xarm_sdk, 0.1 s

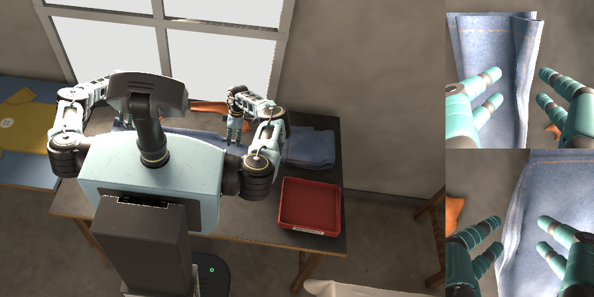R 520 -160 798, -21 0 -98, -98 0 21, 42, tips 19 -29 131, 19 29 131, -19 30 131, -19 -29 131. L 548 287 797, -12 0 -99, 99 0 -12, 42, tips 18 29 131, 19 -29 131, -19 -29 131, -19 29 131. Base. Camera -410 -199 2048, 57 5 -82, 12 -99 2
right.set_servo_cartesian([519.9, -159.7, 798.1, 168.0, 0.0, -90.0])
right.set_gripper_position(317)
right.move_thumb(18.8, -29.2, 130.8)
right.move_index(18.6, 28.7, 131.0)
right.move_middle(-18.6, 29.5, 130.9)
right.move_ring(-18.6, -29.4, 130.8)
left.set_servo_cartesian([548.1, 286.8, 797.3, -173.0, 0.2, 89.8])
left.set_gripper_position(321)
left.move_thumb(18.4, 29.5, 131.3)
left.move_index(18.6, -28.9, 131.0)
left.move_middle(-18.6, -29.4, 130.8)
left.move_ring(-18.6, 29.1, 131.0)
base.move(0.0, 0.0, 0.0)

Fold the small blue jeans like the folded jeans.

right.set_servo_cartesian([526.6, -160.3, 798.7, 170.1, 0.0, -90.0])
right.set_gripper_position(319)
right.move_thumb(18.8, -29.8, 131.0)
right.move_index(18.6, 28.8, 131.0)
right.move_middle(-18.6, 28.9, 131.0)
right.move_ring(-18.6, -29.5, 130.7)
left.set_servo_cartesian([555.0, 286.0, 797.7, -174.9, 0.2, 89.8])
left.set_gripper_position(323)
left.move_thumb(18.4, 29.2, 131.3)
left.move_index(18.6, -29.2, 131.1)
left.move_middle(-18.6, -29.6, 130.9)
left.move_ring(-18.6, 29.4, 131.2)
base.move(0.1, -0.1, 0.0)
